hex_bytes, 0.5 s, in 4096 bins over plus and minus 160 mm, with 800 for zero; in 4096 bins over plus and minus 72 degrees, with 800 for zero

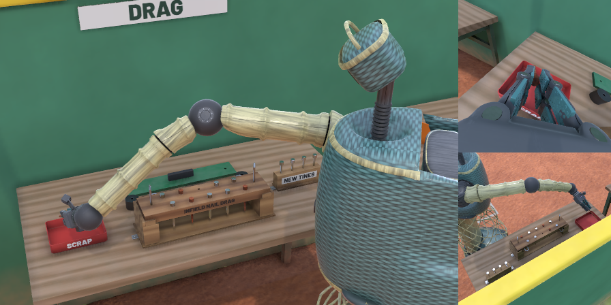R -560 1221 1640, -51 51 69, 81 0 59, 13. Camera 2116, 0 51 86, 100 0 0

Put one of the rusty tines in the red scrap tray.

5B881CA05800800800FFF
